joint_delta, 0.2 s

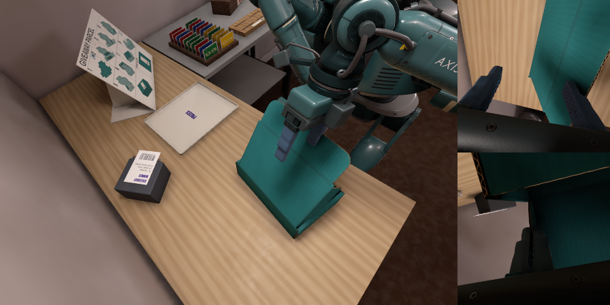R joints 130 5 -132 131 -139 89 143, 472 -72 123, 95 -11 -28, 12 99 0, 2. L joints 118 18 -84 75 98 -100 -38, 524 61 274, 30 -3 -95, -95 11 -30, 78. Torso joints 246. Base. Camera 746 175 617, -29 -48 -83, -74 66 -12

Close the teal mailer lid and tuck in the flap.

R500499500497502498497498 L487503490505532491506501 B500500500
